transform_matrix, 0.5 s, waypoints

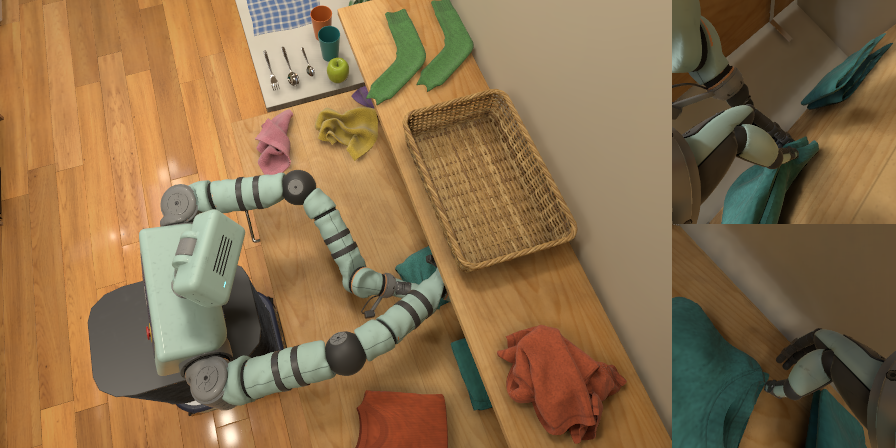R 806 -156 866, 2 1 -100, 100 0 2, 28, tips 13 19 105, 18 60 105, 3 60 105. L 689 -161 841, 52 -22 -83, -77 31 -56, 1, tips 13 -32 104, 18 -45 106, 3 -45 106. Base. Camera 414 -392 2130, 8 37 -93, 96 -28 -4
right matrix: 0.001 1.000 0.019 0.806 1.000 -0.002 0.007 -0.156 0.008 0.019 -1.000 0.866; gripper: 0.028; thumb: 0.013 0.019 0.105; index: 0.018 0.060 0.105; middle: 0.003 0.060 0.105
left matrix: -0.380 -0.766 0.519 0.689 -0.925 0.309 -0.222 -0.161 0.010 -0.564 -0.826 0.841; gripper: 0.001; thumb: 0.013 -0.032 0.104; index: 0.018 -0.045 0.106; middle: 0.003 -0.045 0.106
base: 0.000 0.000 0.000

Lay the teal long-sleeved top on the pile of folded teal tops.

right matrix: 0.006 1.000 0.028 0.814 1.000 -0.006 0.006 -0.184 0.006 0.028 -1.000 0.850; thumb: 0.013 0.020 0.105; index: 0.018 0.059 0.105; middle: 0.004 0.060 0.105
left matrix: -0.380 -0.766 0.518 0.689 -0.925 0.309 -0.222 -0.160 0.010 -0.563 -0.826 0.840; gripper: 0.000; thumb: 0.016 -0.057 0.092; index: 0.016 -0.024 0.096; middle: 0.004 -0.035 0.100
